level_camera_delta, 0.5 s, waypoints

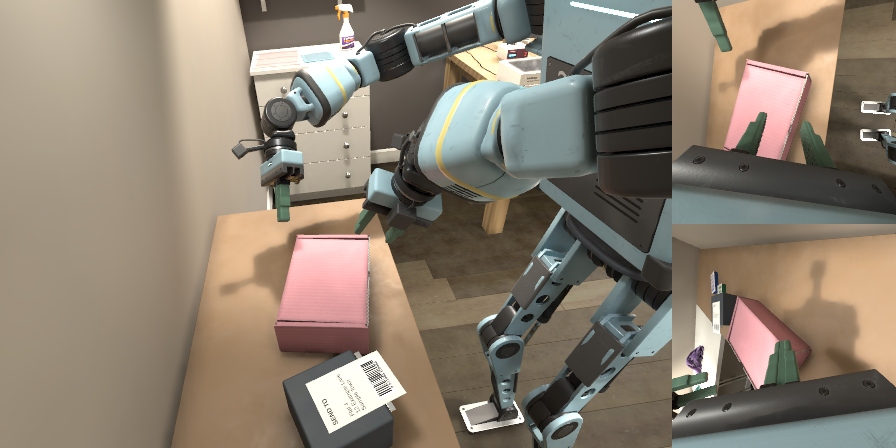R -136 465 661, 2 70 -72, -58 60 56, 0. L 41 424 544, -40 86 31, 91 42 2, 47. Base. Camera 579, -4 60 80, 100 6 0

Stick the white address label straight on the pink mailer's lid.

R543457427558493527501 L553542354487470558482 B500500500
